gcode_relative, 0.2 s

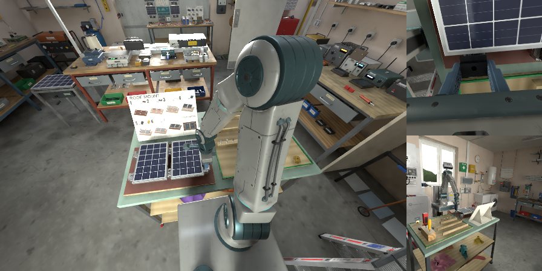R 348 65 110, -1 0 -100, 100 -4 -1, 39. Base. Camera 1 137 737, 64 -11 -76, -17 -99 0

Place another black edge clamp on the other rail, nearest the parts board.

G91 G1 X0.0 Y0.1 Z-11.6 A0.0 B0.0 C0.0 S29.3
